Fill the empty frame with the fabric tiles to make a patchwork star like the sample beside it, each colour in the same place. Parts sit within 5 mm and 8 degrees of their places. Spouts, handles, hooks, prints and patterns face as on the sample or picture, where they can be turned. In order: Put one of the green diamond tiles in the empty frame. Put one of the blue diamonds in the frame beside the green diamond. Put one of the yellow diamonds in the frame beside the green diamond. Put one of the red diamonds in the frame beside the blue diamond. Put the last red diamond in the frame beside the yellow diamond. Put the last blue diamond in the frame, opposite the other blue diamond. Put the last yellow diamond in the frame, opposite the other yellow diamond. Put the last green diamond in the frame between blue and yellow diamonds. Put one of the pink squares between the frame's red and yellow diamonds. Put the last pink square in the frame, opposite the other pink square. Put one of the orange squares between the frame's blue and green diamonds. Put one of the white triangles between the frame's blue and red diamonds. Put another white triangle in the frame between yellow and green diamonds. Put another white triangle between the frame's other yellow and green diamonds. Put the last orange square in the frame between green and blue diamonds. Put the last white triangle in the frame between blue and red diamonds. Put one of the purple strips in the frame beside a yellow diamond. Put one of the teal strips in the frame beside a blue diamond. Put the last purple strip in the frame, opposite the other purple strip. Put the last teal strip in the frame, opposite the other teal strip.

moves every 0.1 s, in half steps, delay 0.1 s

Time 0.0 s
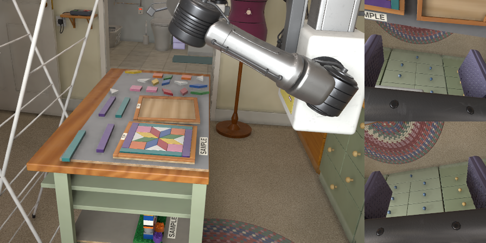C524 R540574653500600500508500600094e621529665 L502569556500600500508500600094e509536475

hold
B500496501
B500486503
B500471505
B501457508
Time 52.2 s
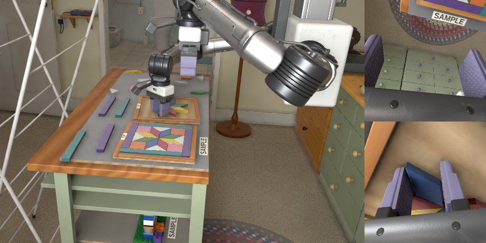C524 R485636567499600500428500569041e512592644 L507570487500600500501500600094e563556436

R500496500
R500482500
R499468504
R493470517
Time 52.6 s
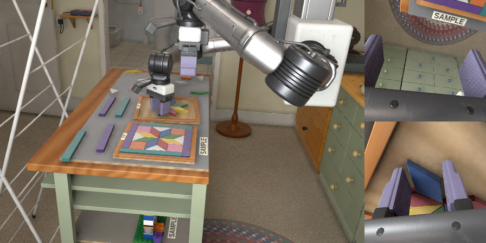C524 R485633567499600500428500569041e512591644 L507570486500600500501500600094e563556436

R489480532500502500500
R481486557
R475486578500504500500
R468488597500504500500e513484577
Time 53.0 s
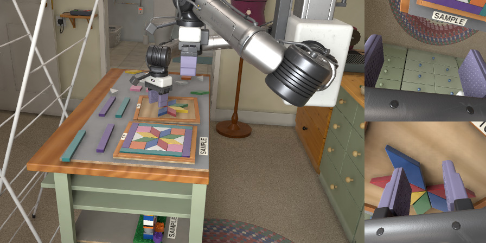C524 R482629577499600500429500571041e513589653 L507570486500600500501500600094e563556436

R463490606500506500500
R462492610
R464494610501504498500
R464494608501504498500
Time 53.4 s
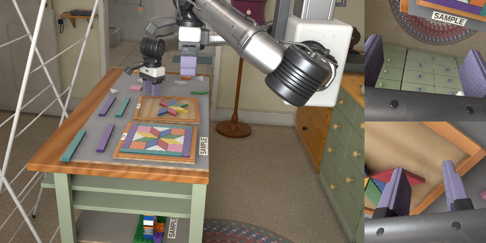C524 R474627600500600500431500573041e517587669 L507570487500600500501500600094e563556436

R462496608500504500500
R462496610500504500500
R464498610500506500500e526486553
R464498608
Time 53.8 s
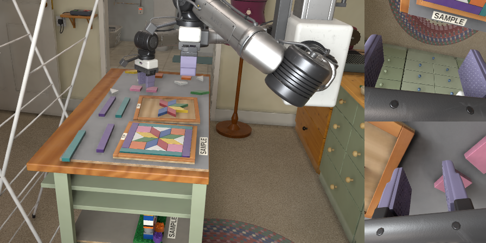C524 R466626622500600499434501575041e523585682 L507569487500600500501500600094e563556436

R462500608502504501500
R462502608502504501500
R462502608499506502500
R464502608
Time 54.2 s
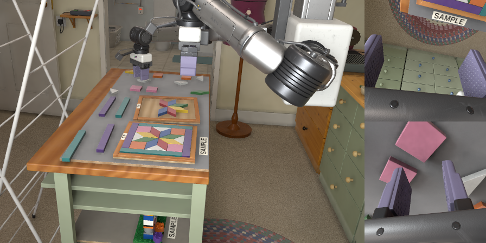C524 R458626645500600500436500577041e527584689 L507570486500600500501500600094e563556436

R464504610500504500500
R462506610502504501500
R462508608502506501500
R462508608e495492494
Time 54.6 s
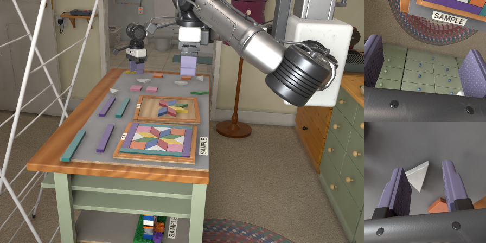C524 R450627667500600500439500579041e529584691 L507570487500600500501500600094e563556436

R462510608500504500500e488488484
R465512598500504500500
R470514583502504501500
R478516560501504502500
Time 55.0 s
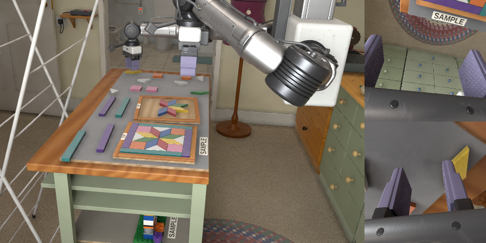C524 R444630688500600499441501581041e525582687 L507570487500600500501500600094e563556436

R484514539
R492510519502502501500
hold
hold
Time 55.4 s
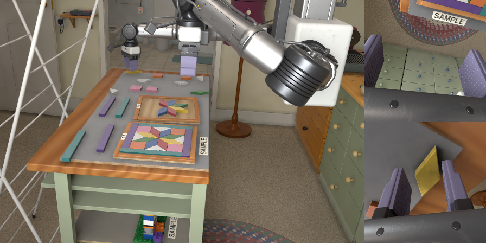C524 R442632693500600500442500582041e523583682 L507570487500600500501500600094e563556436

hold
R498514499
R498526499
R499528498
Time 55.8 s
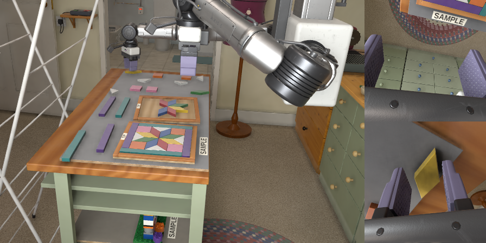C524 R441635693500600500442500582041e522584681 L507570487500600500501500600094e563556436

R501520498
hold
hold
hold
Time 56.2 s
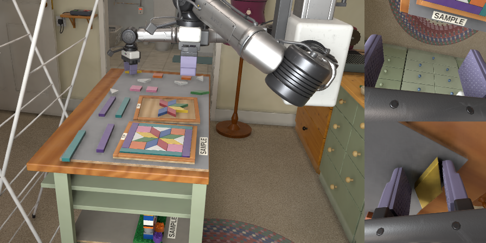C524 R441637693499600500442500582041e522585681 L507570487500600500501500600094e563556436

R500500500500500500490
hold
hold
hold
R500498500500500500497
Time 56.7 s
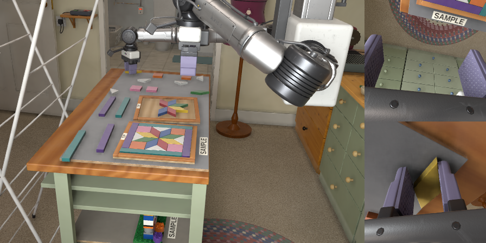C524 R441637693500600500442500582032e522585681 L507570487500600500501500600094e563556436

R500482500
R499466498
R502462486500502500496
R509470469500506500509
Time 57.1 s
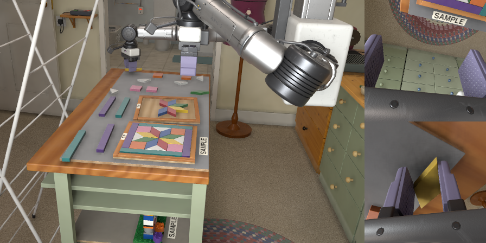C524 R441632692499600500443500582031e523583683 L507569487500600500501500600094e563556436

R518478447500510500500
R526484426498514499500e525498536
R531488409498514499500e520496531
R533490401498516499500
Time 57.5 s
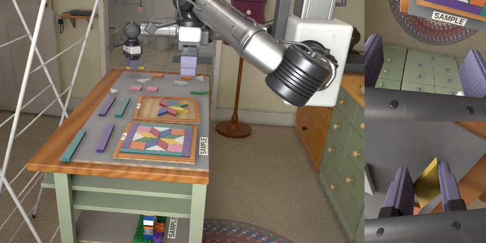C524 R446628678499600500450499587032e528582690 L507570487500600500501500600094e563556436

R532492397500516500500
R533492393500516500500
R533494393499514498500
R533496395499514498500
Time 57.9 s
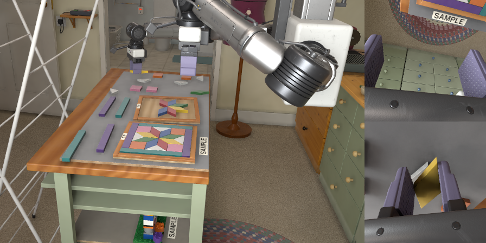C524 R453626657499600500460499592032e528584690 L507569486500600500501500600094e563556436

R533498395498514499500
R533498395500516500500e486500477
R533500395500516500500
R533500395500516500500
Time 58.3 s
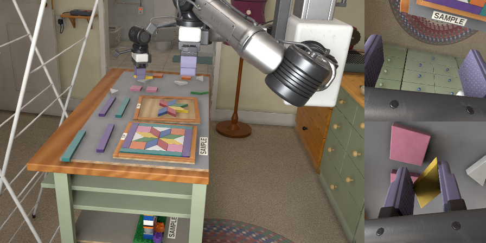C524 R460626635499600500470499595032e525584685 L507569487500600500501500600094e563556436

R533504395498514499500
R534504397498514499500
R534506397501516498500
R532506397501516498500
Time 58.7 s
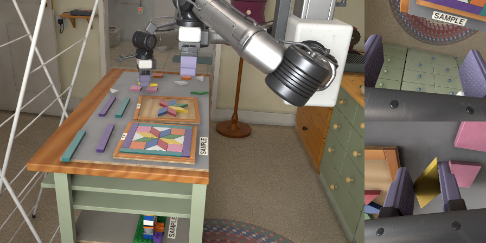C524 R467627614499600500481500598032e520587676 L507570487500600500501500600094e563556436

R533508395500514500500e476506441
R532510397500514500500e478504439
R531512407500516500500
R525514420498516499500
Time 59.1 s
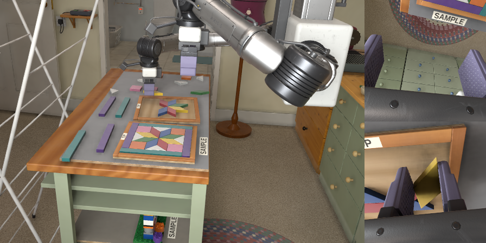C524 R474629593500600501492499600032e515588663 L507569487500600500501500600094e563556436

R519516441498512499500
R514516460500508500500
R506510481
hold
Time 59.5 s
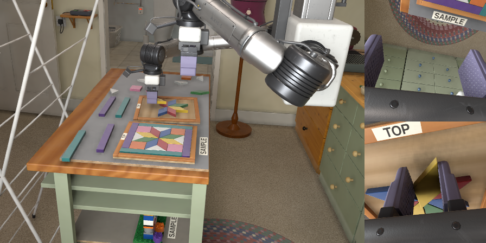C524 R477632583500600500498500600032e514591656 L507570486500600500501500600094e563556436

hold
hold
R500508500
R498516499
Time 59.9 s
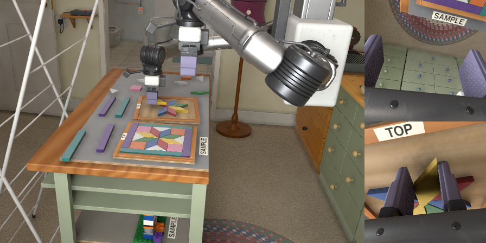C524 R477632583500600500498500600032e514591656 L507570487500600500501500600094e563556436

R500520500
R502514501
R506510502
R506506502
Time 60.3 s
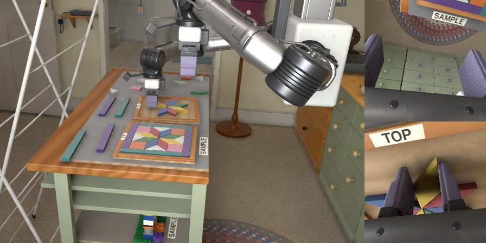C524 R477635584500600500498500600032e514593656 L507570487500600500501500600094e563556436

hold
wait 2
R500500500500500500510
R500500500500500500509
hold
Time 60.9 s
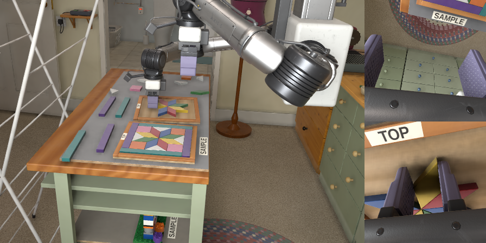C524 R478636584500600500498500600032e514593657 L507570487500600500501500600094e563556436

hold
hold
hold
R500490500
R500474500
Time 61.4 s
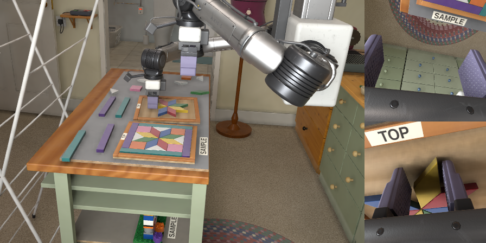C524 R478636584500600500498500600041e514593657 L507570487500600500501500600094e563556436

R505466506
R514474517500504500500
R528484531500506500500
R543486546500508500500
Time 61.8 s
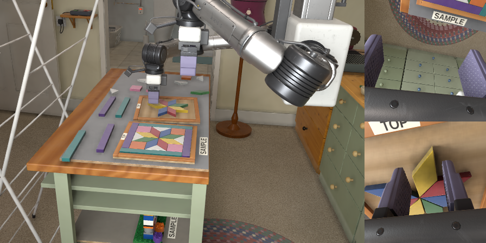C524 R480630586500600500500500600041e515591661 L507569486500600500501500600094e563556436

R555488560500510500500e523494571
R563490569500510500500
R566494573500510500500
R568496574501510498500
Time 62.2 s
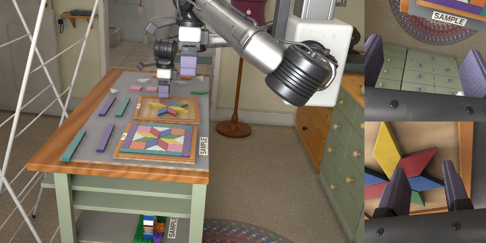C524 R491628598499600500506500600041e521590677 L507570487500600500501500600094e563556436

R570500573501510498500
R570502573501510498500
R568504574501510498500
R568506574501510498500
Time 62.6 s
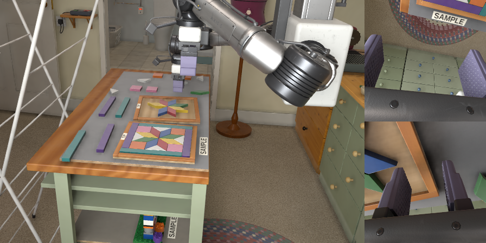C524 R505627613499600500513500599041e531591693 L507569486500600500501500600094e563556436

R565510569500510500500
R559516563500510500500
R548518549501508498500
R534518535501506498500
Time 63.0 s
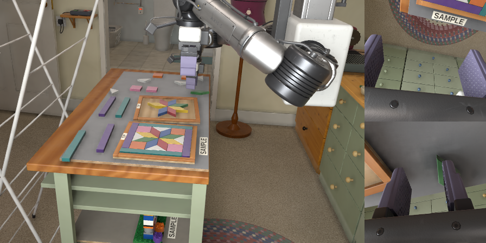C524 R518630627499600500520500598041e544592706 L507570487500600500501500600094e563556436

R517512520500504500500
R506506508
hold
hold
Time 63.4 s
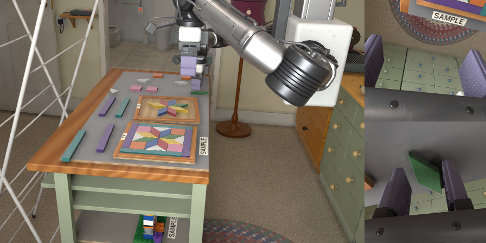C524 R522632631499600500523500597041e547592709 L507570487500600500501500600094e563556436

R500514500
R502526501
R502528501e504508501
R500520500e501502498
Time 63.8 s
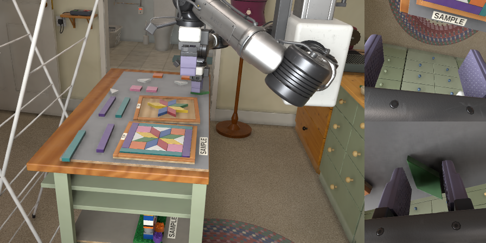C524 R522636631500600500523500597041e548593709 L507570487500600500501500600094e563556436

R498510499
hold
hold
hold
R500500500500500500490
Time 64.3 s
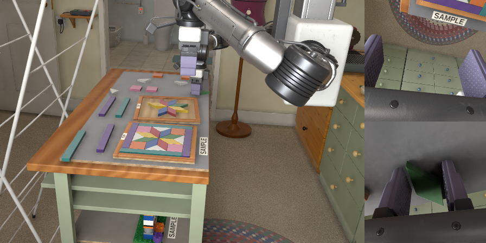C524 R522637631499600500523500597041e548594708 L507570487500600500501500600094e563556436

hold
hold
hold
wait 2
R500490500500500500497
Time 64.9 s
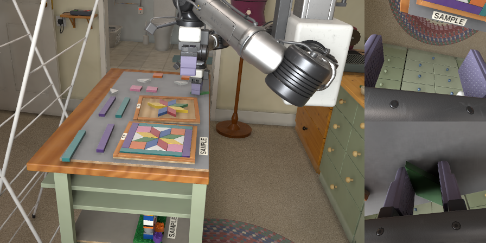C524 R522637631499600500523500597032e548594708 L507570487500600500501500600094e563556436

R500472500
R495460494502500501496
R487458482502498499509
R471466462505494497500
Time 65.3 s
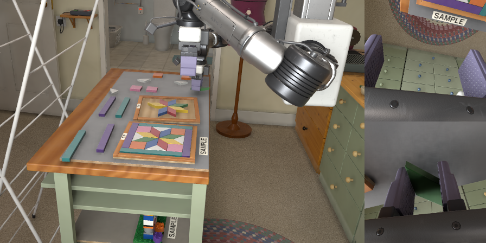C524 R521631630500600501522499597031e545591707 L507570487500600500501500600094e563556436

R454476445507492498500
R442484429509490498500
R436488419511490499500e420488410
R433492414511490499500e421466400
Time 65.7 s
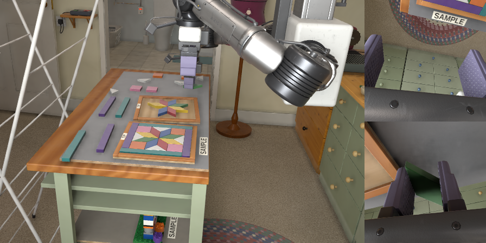C524 R510627616501600507516493598032e530589691 L507570487500600500501500600094e563556436

R430496413511490499500e430464398
R430498413508490500500e440472397
R430500411508490500500e448466393
R430504411508490500500e456462393
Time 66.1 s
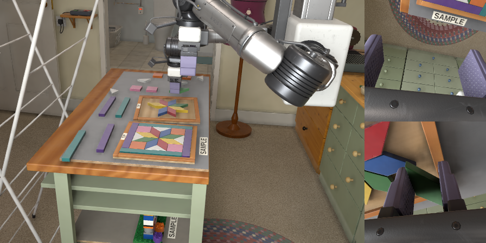C524 R495626598501599515509485599032e517582670 L507570487500600500501500600094e563556436

R430506413510490501500e464476387
R434510418510490501500
R440514426510490501500
R452518442508492500500
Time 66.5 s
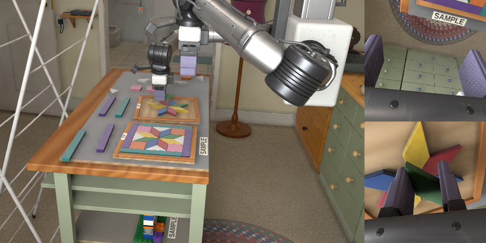C524 R482628581500598522502478597032e511579647 L507569486500600500501500600094e563556436

R466518461506492502500
R480514477
R492508491502498501500
hold
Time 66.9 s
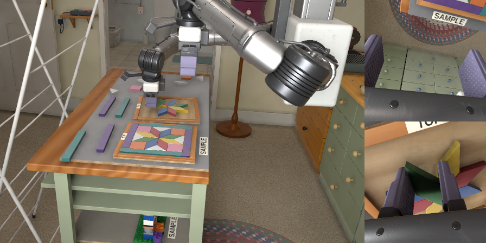C524 R477630575499597525499475597032e510580638 L507570487500600500501500600094e563556436

hold
hold
R502510501
R502518501
R502520501
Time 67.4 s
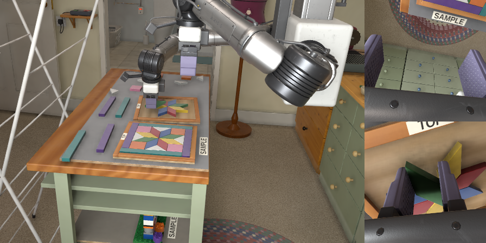C524 R477632575499597525499475597032e510581638 L507570487500600500501500600094e563556436

R502514501
R504510501
R506506502
hold
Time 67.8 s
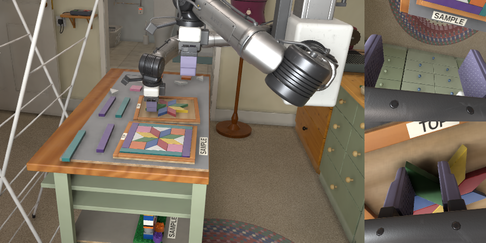C524 R478634575499597525499475597032e510583638 L507570487500600500501500600094e563556436

R502500501
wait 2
R500500500500500500510
R500500500500500500508
hold
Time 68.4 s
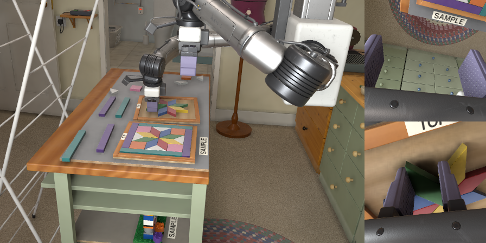C524 R478634575499597525499475597034e510583638 L507570487500600500501500600094e563556436

hold
hold
hold
R500490500
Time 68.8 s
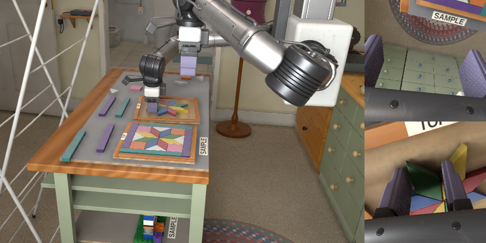C524 R478634575499597525499475597040e510583638 L507570487500600500501500600094e563556436

R500474500
R496470507498500499500
R492482521496502499500
R486490540494504500500
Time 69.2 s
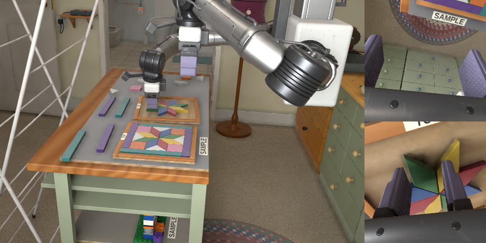C524 R477630577500597524499476597040e510581640 L507569486500600500501500600094e563556436

R478490560494504500500e505490560
R472488575492504500500e509488569 Le502496501
R467490586490506499500
R465494592489506501500
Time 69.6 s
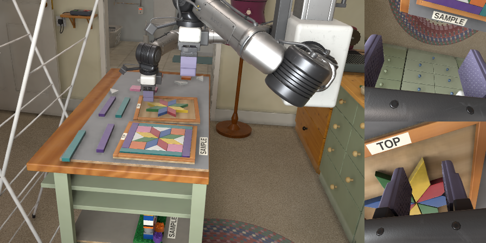C524 R472628591500598518502482598040e512579654 L507569487500600500501500600094e563555436

R464500594489506501500
R467500592489506501500
R465500592492506500500
R465502592491506502500e522498559
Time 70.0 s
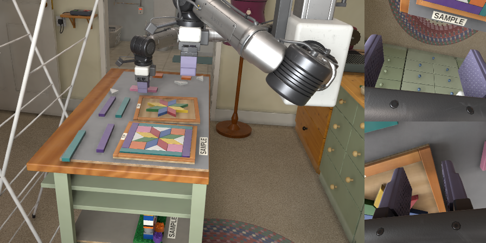C524 R465628610500599511506489599040e516580669 L507570487500600500501500600094e563555436

R464506594489506501500e522498554
R466510588489506501500
R471514579491506502500
R478516562491504502500
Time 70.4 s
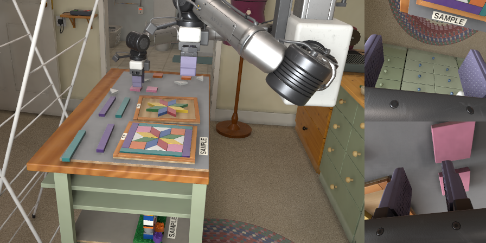C524 R458629628500600504511496599040e521581679 L507570487500600500501500600094e563555436

R483518543493504502500
R491514524496502501500
R495506509
hold
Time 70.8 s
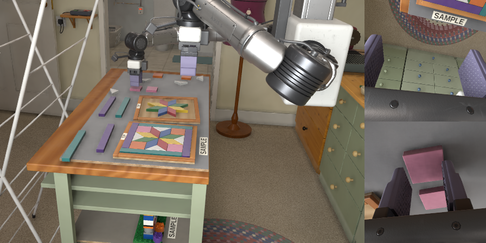C524 R455632635500600500512500599040e522583682 L507570487500600500501500600094e563555436

hold
hold
R500500500500500500515
hold
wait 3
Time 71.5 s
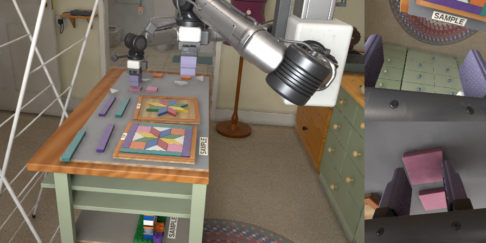C524 R455632635500600500512500599041e522583682 L507570487500600500501500600094e563555436

hold
hold
hold
R500506500
R500520500
